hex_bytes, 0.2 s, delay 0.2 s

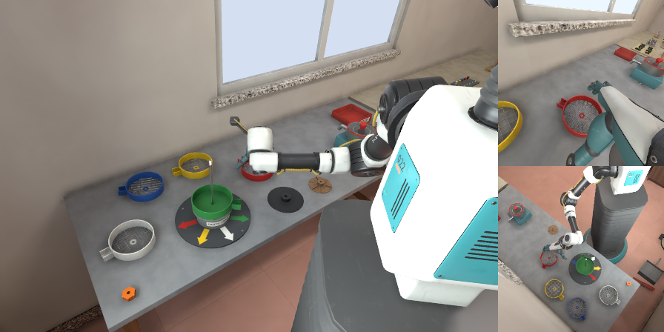R 21 683 898, -37 90 22, 53 0 85, 96, tips 15 -37 106, 22 130 107, 4 131 108, -12 131 104, -30 124 85. Base. Camera 790, 2 63 78, 100 -3 0

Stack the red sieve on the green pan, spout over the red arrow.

7D58F88D275E80F956000800800800800800800800800800800800800800800800800800800
